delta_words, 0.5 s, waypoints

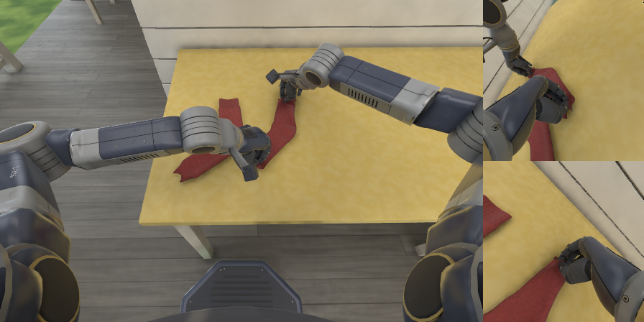R 144 498 538, 0 100 3, -14 -3 99, 0, tips 17 50 118, 23 60 124, 5 57 123, -12 58 121, -27 60 109. L 35 498 307, 3 100 2, -79 4 -62, 0, tips 17 -49 118, 21 -61 125, 4 -57 122, -13 -59 122, -27 -61 109. Base. Head 0 58. Camera 1312, 0 85 53, 100 0 0

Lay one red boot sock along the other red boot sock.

R down 5 near 5 tipaway 0t503525485i496477491m500491497r500496500l500496500 L right 4 down 2 away 4 tipaway 0t502484492i499518493m500507499r500505500l500504500 E499500
